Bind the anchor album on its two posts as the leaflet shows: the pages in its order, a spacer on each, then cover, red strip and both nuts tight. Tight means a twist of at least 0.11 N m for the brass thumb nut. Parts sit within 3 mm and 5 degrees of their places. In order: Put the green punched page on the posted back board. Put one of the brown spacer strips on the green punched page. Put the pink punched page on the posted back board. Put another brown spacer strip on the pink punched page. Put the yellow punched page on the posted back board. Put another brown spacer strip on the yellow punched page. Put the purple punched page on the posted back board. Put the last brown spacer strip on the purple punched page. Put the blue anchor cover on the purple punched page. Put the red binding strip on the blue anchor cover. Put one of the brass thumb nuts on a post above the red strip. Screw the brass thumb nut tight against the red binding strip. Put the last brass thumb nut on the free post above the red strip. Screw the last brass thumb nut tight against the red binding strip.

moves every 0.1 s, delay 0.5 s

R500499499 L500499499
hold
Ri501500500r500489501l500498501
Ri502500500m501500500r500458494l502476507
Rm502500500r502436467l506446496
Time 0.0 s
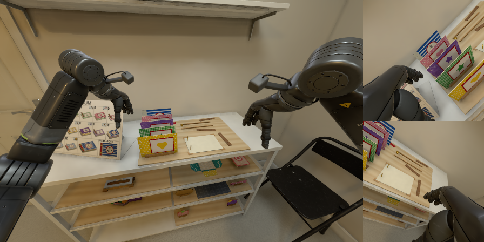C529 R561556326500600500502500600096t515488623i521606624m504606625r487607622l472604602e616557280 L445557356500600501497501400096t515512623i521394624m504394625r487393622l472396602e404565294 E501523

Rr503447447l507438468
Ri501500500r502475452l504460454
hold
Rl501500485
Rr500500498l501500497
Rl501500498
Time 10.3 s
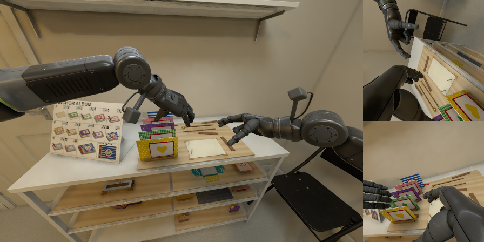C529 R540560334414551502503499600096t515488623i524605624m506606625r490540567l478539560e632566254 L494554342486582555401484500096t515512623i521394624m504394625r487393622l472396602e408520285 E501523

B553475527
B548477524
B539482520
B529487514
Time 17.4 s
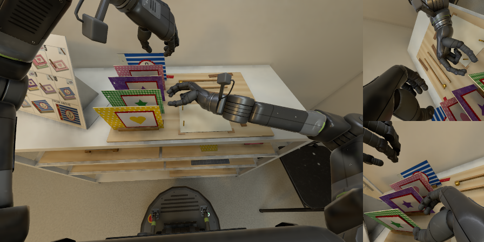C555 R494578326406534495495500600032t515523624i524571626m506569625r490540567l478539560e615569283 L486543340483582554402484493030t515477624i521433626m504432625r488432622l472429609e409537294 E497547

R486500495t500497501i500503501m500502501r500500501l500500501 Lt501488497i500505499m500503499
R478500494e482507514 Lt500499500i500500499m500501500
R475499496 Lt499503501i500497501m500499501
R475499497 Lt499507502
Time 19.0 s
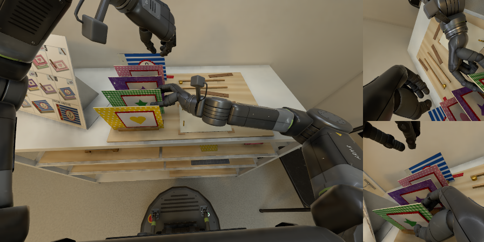C555 R479578324406535496495500600022t515528624i524565625m507565625r490540566l479539560e602574292 L486543340483582554402484493009t515465624i521441626m504441625r488440622l472438609e409537294 E497547

Ri500495500m500495500
Rt500504500i500495500m499500500
Rt500504500i500494499m500501499
Rt500504500i500500499
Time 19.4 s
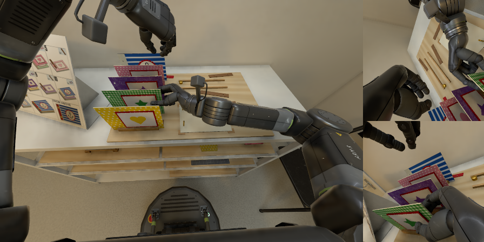C555 R479578324406535496495500600012t515532624i524559625m506558625r490540566l479539560e602574292 L486543340483582554402484493009t515465624i521441626m504441625r488440622l472438609e409537294 E497547

Rt500504500
Rt500507498i498494498m500496499r500500499l500500499
Rt502519491i496485495m499489495r500500497l500500498
Rt504531483i495478491m498483491l501500497
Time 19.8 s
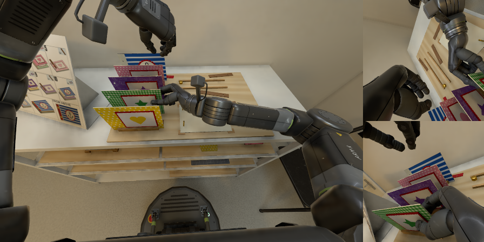C555 R479578324406535496495500600004t515536624i524555626m506556626r490540566l479539560e602574292 L486543340483582554402484493009t515465624i521441626m504441625r488440622l472438609e409537294 E497547

Rt505534480i495478489m498483490r500500497
Rt505534481r500500497l501501497
R500497498i496479490m496485492r500500497
R500487498r500500497l500500498
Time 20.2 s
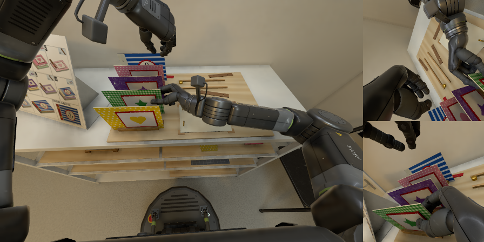C555 R479578324406535496495500600001t515539624i524555626m507556625r490540566l479539559e602574292 L486543340483582554402484493009t515465624i521441626m504441625r488440622l472438609e409537294 E497547

R502475498499499500500m498484491r500500497l500500498e503479505
R518470500495499500500e517467498
R537476502491500500500m502485492r500501497l500501498e534462485
R553487505486500499500
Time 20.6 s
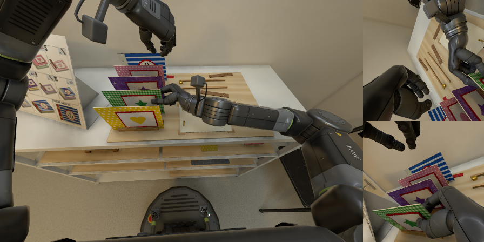C555 R479578324406535496495500600000t515540623i523553626m508554624r490540562l479539556e602574292 L486543340483582554402484493009t515465624i521441626m504441625r488440622l472438609e409537294 E497547

R559496506484500499500
R560498507483500499500m497484491r500501499l500501499
R558498507483500499500
R557498507482500499500e526492463
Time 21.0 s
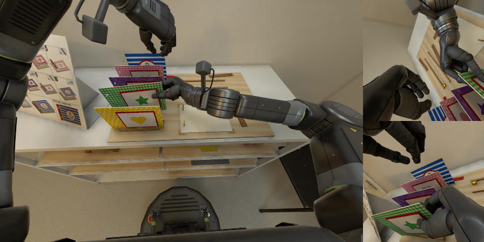C555 R483570324406535494495504600000t514540624i524552626m504554624r490540559l479540554e604567293 L486543340483582554402484493009t515465624i521441626m504441625r488440622l472438609e409537294 E497547

R556501506480500498500i495481490r499501499l500501499
R547504503477501497500
R534505501475501496500
R522507500473502494500
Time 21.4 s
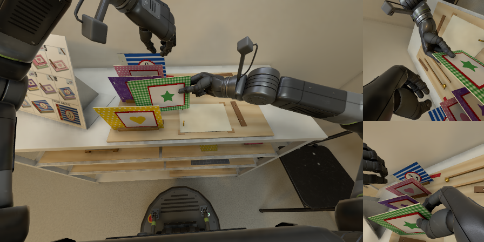C555 R506568326407533487496527596000t515540623i524552626m507554625r490541557l478541552e622554279 L486543340483582554402484493009t515465624i521441626m504441625r488440622l472438609e409537294 E497547

R515507499473502493500
R510508499473502493500
R509507499473503493500
R510508499472503493500
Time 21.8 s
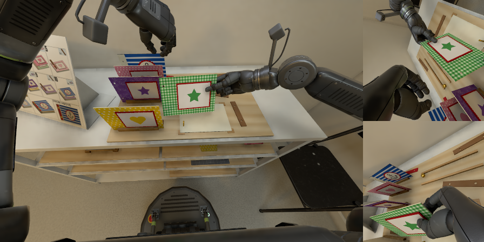C555 R528569328407531479498553585000t514540623i523553626m505554625r490542556l478542551e630551266 L486543340482582554402484493009t515465624i521441626m504441625r488440622l472438609e408537294 E497547

R510508498472503493500e489496517
R510508498473503494500e489495516
R509508498474502494500
R509512499477502494500
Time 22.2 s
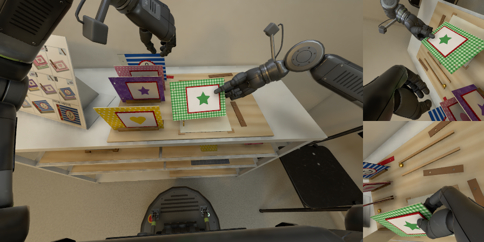C555 R534572328409529471507581558000t514540623i522553626m505554625r490542556l478542551e629550268 L486543340482582554402484493009t515465624i521441626m504441625r488440622l472438609e409537294 E497547

R507515499482502495500
R504512498490501497500
hold
hold
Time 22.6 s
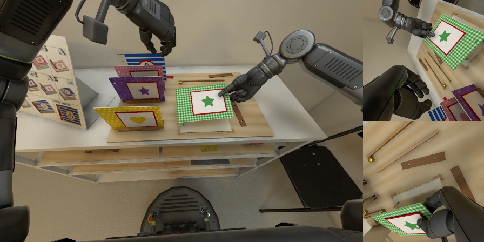C555 R539575328410524465516596523000t514540623i522553626m505554625r490542556l478542551e625548275 L486543340482582554402484493009t515465624i521441626m504441625r488440622l472438609e409537294 E497547

hold
hold
hold
R499497500500501498500
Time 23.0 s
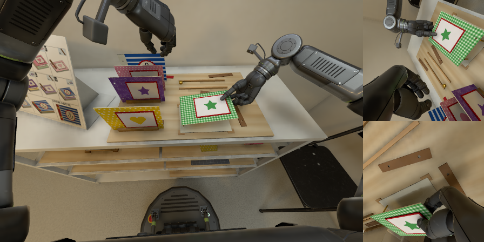C555 R542580327410521461522598501000t514540623i522553626m505554625r490542556l478542551e622549279 L486543340482582554402484493009t515465624i521441626m504441625r488440622l472438609e409537294 E497547

R498495499499501496500
R497493498499501494500
R497494498499502494500
hold
R499500499t506533482i496479490m500483490r500501500
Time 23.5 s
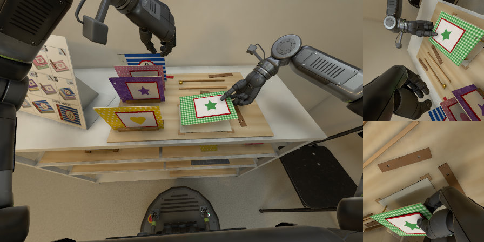C555 R542580327410521461522597501000t514540623i522553626m505554625r490542556l478542551e622549279 L486543340482582554402484493009t515465624i521441626m504441625r488440622l472438609e409537294 E497547

R499502499
R499503499
R499502499
R499502499
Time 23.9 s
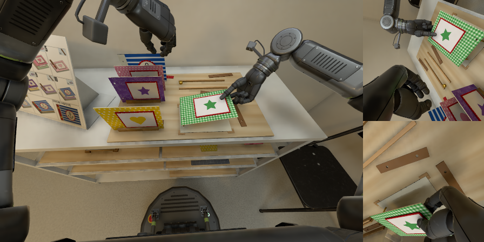C555 R541578327411527463530596499000t514540623i522553626m505554625r490542556l478542551e621547280 L486543340482582554402484493009t515465624i521441626m504441625r488440622l472438609e409537294 E497547

hold
hold
hold
R500496498498500499500
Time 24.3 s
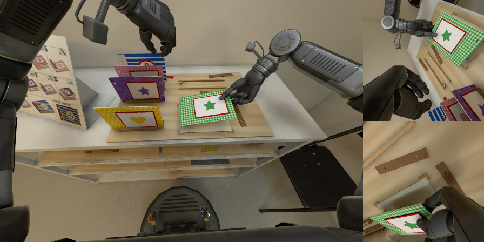C555 R541579327411527463530595499000t514540623i524552626m507554625r490543556l478542551e621548280 L486543340482582554402484493009t515465624i521441626m504441625r488440622l472438609e408537294 E497547

R501494498495500498500
R500496498
R499500499
R499502499
R499502499
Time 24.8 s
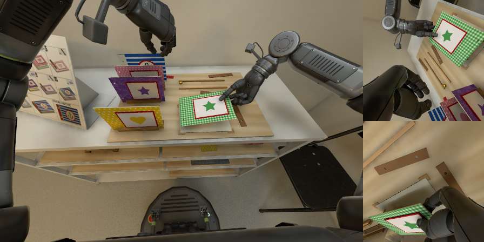C555 R541580327411527463530595499000t514540623i524552626m507554625r490543556l478542551e621548280 L486543340482582554402484493009t515465624i521441626m504441625r488440622l472438609e409537294 E497547

hold
hold
hold
R499502499500501500500
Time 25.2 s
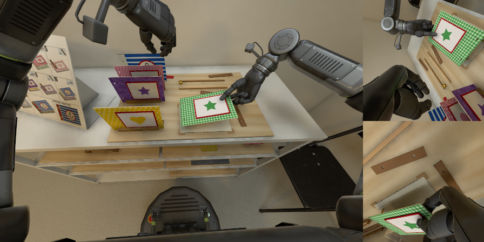C555 R541579327412527462531595495000t514540623i524552626m507554625r490543556l478542551e620547281 L486543340482582554402484493009t515465624i521441626m504441625r488440622l472438609e409537294 E497547

R499505498
R500507498
R500506498
R499503499
R499500499
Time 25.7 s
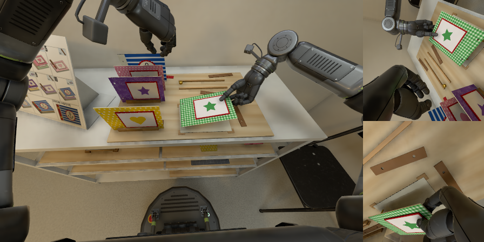C555 R541580327412527462531595495000t514540623i524552626m507554625r490543556l478542551e620548281 L486543340482582554402484493009t515465624i521441626m504441625r488440622l472438609e409537294 E497547

hold
Rt507534482i495481491m498482489
hold
R499501499499500499500
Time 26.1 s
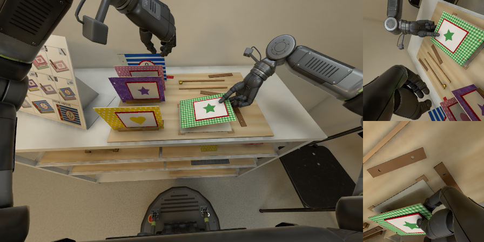C555 R541583327411527463531595495000t514540623i524552626m507554625r490543556l478542551e620549281 L486543340482582554402484493009t515465624i521441626m504441625r488440622l472438609e409537294 E497547

R498505499499500496500
R497506499500500495500
R498503499
Rt503518493i497490496m500491495
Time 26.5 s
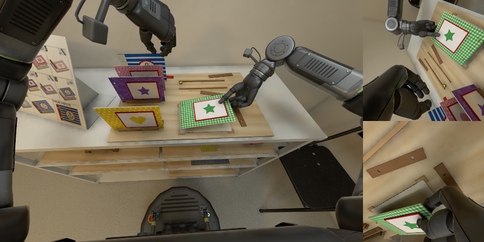C555 R541583327411527463531595495000t514540623i524552626m507554625r490543556l478542551e620549281 L486543340482582554402484493009t515465624i521441626m504441625r488440622l472438609e409537294 E497547

Rt499500500i500499500m500499500
Rt500499500i500501500m500501500
Rt500499500i500502500m499502500
Rt500499499i500503499m500502499
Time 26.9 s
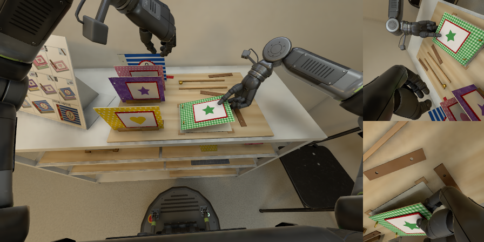C555 R541585327412530463535593494000t515540624i524552626m505554625r490543556l478542551e619549282 L486543340482582554402484493009t515465624i521441626m504441625r488440622l472438609e409537294 E497547

Rt500498499m500503499
Rt501495500i500507500m500506500r500500503l501498502
Rt501496501i499506500m500505501r500499504l500499503
Ri499504500m501503501r500498507l501498506
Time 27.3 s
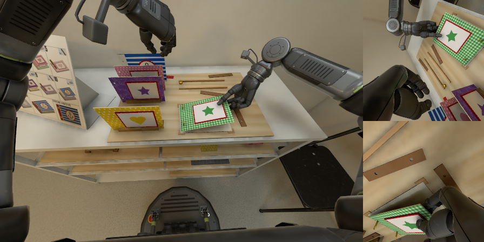C555 R541586327413531463536593494002t514537624i525553626m506555625r490543556l478542551e619549282 L486543340482582554402484493009t515465624i521441626m504441625r488440622l472438609e409537294 E497547

Rl500499503
R500499500500500497500t500498500i500502500m501502500r500500503l500500502
R503499500500500490500r500500502l501499503e495490505
R506499500501500485500t500496500i500504500m500504500r500500502
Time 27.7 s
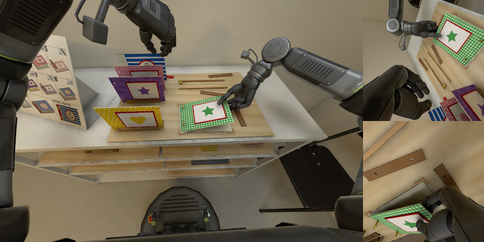C555 R541586327413531463536593494011t515534624i525559626m505561625r490542557l478541552e619549282 L486543340482582554402484493009t515465624i521441626m504441625r488440622l472438609e409537294 E497547

R509499499501500484500
R513500499501500486500r500500502l500500501
R517499500500500489500l500500501
R519499500500500491500
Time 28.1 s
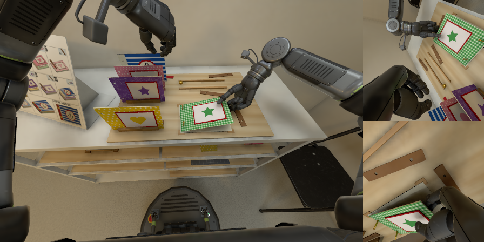C555 R541586327413532463537593494015t515532624i524561625m506563626r490541563l478540556e619549282 L486543340482582554402484493009t515465624i521441626m504441625r488440622l472438609e409537294 E497547

R519498500500500492500
R514498499501500494500m500499500
R506498499m500498500
Rr500499500
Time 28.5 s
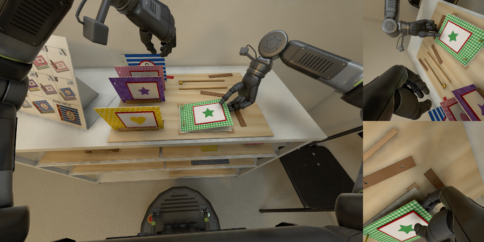C555 R545587327421549463555584495022t515529624i524565625m507567626r490541565l479539559e618544284 L486543340482582554402484493009t515465624i521441626m504441625r488440622l472438609e409537294 E497547

hold
R499499499
R500497499
R504485499501499500500
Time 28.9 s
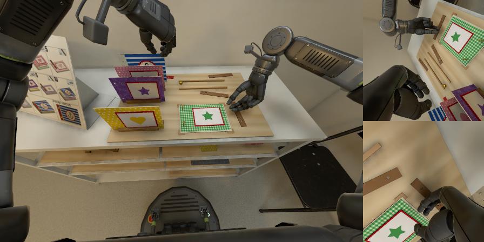C555 R553587328427558463564577495023t515528624i524565625m506567626r490541566l479539560e618543283 L486543340482582554402484493009t515465624i521441626m504441625r488440622l472438609e408537294 E497547

R507474500503496500500
R506474500511486499500
R503483500518476499500t500501500i500499500e503490495
R500489499523470499500e506493492
R499493499524469499500m500499500e507497491
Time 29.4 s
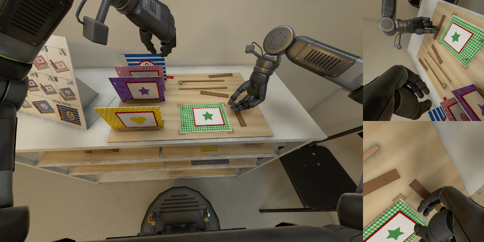C555 R554587328427558463564577495022t515528624i524565625m506565626r490540566l479539560e618543283 L486543340482582554402484493009t515465624i521441626m504441625r488440622l472438609e409537294 E497547

R498494499524469499500e509501489
R499495498524470499500i500499500e511502486
R499496497524470498500e512502484
R499495496524470499500t500501500m500499500
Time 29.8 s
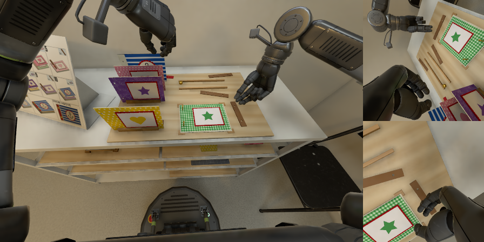C555 R557578328437566459562574524021t515529624i524565625m506565626r490540566l479539560e619539281 L486543340482582554402484493009t515465624i521441626m504441625r488440622l472438609e409537294 E497547

R498496496524469499500
R499497496523469499500i500499500
R499497497522469499500
R500497497522468499500
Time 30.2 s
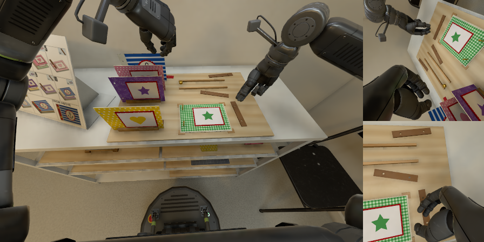C555 R558577327457581460542557570020t515529624i524564625m506564626r490540566l479539560e623538276 L486543340483582554402484493009t515465624i521441626m504441625r488440622l472438609e409537294 E497547

R500500496519467500500
R501502496517466500500
R502505497514465499500
R502507498511463498500
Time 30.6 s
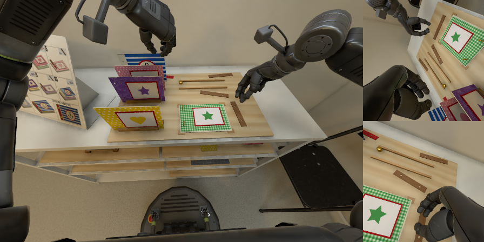C555 R559577327474593474505528596018t515530624i524563625m506563626r490540566l479539560e629541268 L486543340483582554402484493009t515465624i521441626m504441625r488440622l472438609e409537294 E497547

R502509499508462498500e500504501
R502510499506461497500e497503508
R503510499506462497500e495502512
R503510498506461497500
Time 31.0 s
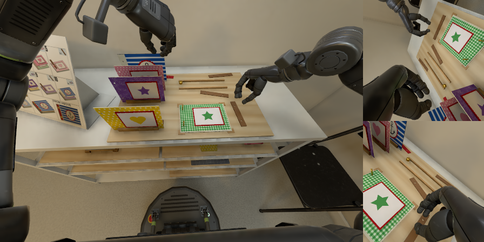C555 R560578327483598489459503591018t515530624i524563625m506563626r490540566l479539560e633545259 L486543340483582554402484493009t515465624i521441626m504441625r488440622l472438609e408537294 E497547

R504511497506461496500
R503510497506462496500
R502509498505468497500
R501506498503475498500
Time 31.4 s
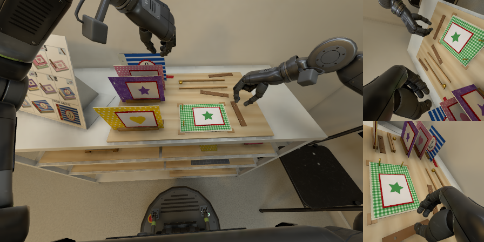C555 R561582328491599493419497558018t515530624i524563625m506563626r490540566l479539560e634547259 L486543340482582554402484493009t515465624i521441626m504441625r488440622l472438609e408537294 E497547

R501502498502485498500
R500500499
hold
R499499499
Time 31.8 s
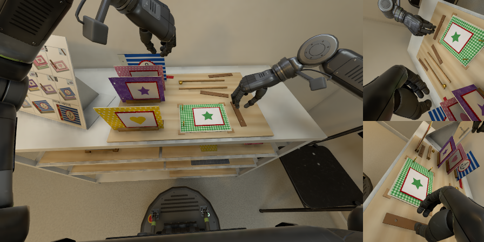C555 R563587328498600498400498508018t515530624i524563625m506563626r490540566l479539560e630549266 L486543340482582554402484493009t515465624i521441626m504441625r488440622l472438609e408537294 E497547

hold
R499504499500500500500
R499513499
R500519499500499500500
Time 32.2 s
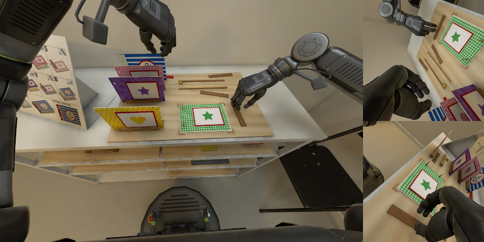C555 R563588328500600501401500490018t515530624i524563625m506563626r490540566l479539560e628550269 L486543340482582554402484493009t515465624i521441626m504441625r488440622l472438609e408537294 E497547

R499517499e500502500
R499511499
hold
hold
Rt500503500i500497500m500497500
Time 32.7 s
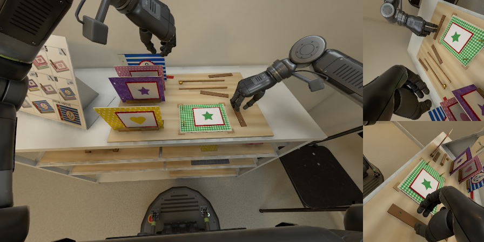C555 R563591328500600500401500490018t515530624i524563625m506563626r490540566l479539560e628551269 L486543340482582554402484493009t515465624i521441626m504441625r488440622l472438609e409537294 E497547

Rt500505500i500495500m500494500
Ri500495500
Rt500501500m500497500
Rt500504498i499498499m500498498r500500499l500500499
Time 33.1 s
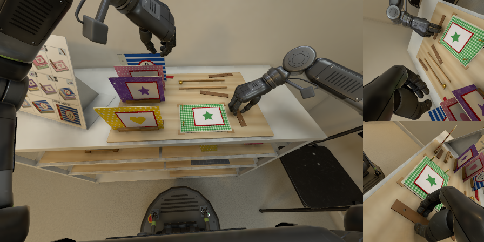C555 R563596328500600500401500489018t515530624i524563625m506563626r490540566l479539560e628551269 L486543340482582554402484493009t515465624i521441626m504441625r488440622l472438609e408537294 E497547

Rt500507498i499497499m500497498r500500497l501500497
hold
Rt501506499i500497499m500497499r500500497
Rr500500497l501500497
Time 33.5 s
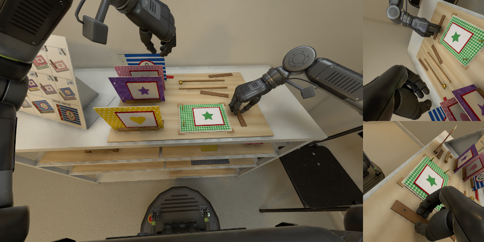C555 R563596328500600500401500489012t515532625i524559626m507560626r490540566l479539560e628551269 L486543340482582554402484493009t515465624i521441626m504441625r488440622l472438609e408537294 E497547

hold
Rr500500497
Rr500501497l500501498
R499496499
R499489499
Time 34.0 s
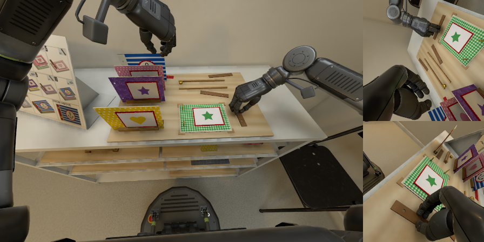C555 R563596328500600500401500489008t515535624i523557625m507559625r490540563l479539557e628551269 L486543340482582554402484493009t515465624i521441626m504441625r488440622l472438609e409537294 E497547

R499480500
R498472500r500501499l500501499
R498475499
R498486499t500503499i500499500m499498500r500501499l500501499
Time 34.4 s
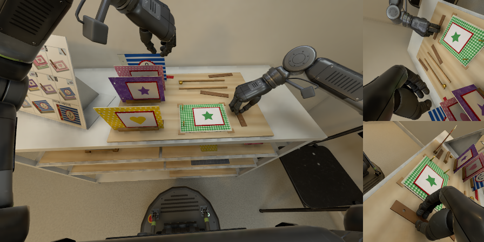C555 R563596328500600500401500489007t515535624i524556625m507559625r490540559l479539554e629551269 L486543340482582554402484493009t515465624i521441626m504441625r488440622l472438609e409537294 E497547

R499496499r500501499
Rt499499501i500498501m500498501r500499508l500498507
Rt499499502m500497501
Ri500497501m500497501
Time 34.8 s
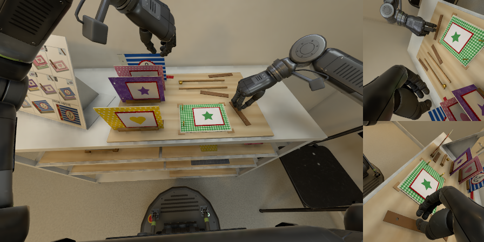C555 R563588328500600501401500489001t516539623i523555624m507556624r490541558l479540553e628550270 L486543340482582554402484493009t515465624i521441626m504441625r488440622l472438609e408537294 E497547

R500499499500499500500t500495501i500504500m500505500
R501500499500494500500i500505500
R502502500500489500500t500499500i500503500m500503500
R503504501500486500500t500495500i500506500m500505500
